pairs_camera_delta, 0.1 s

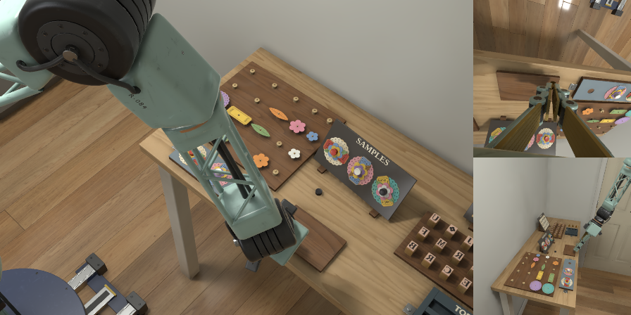R 97 158 1264, 15 11 98, -79 -58 19, 3. Base. Camera 1185, -1 -58 -81

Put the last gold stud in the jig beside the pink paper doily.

position x=-31 y=-31 z=+23 rotation rx=-7.9 ry=-8.1 rz=-1.0 grip=-3 | base forward=+0 left=+0 turn_left=+0.0
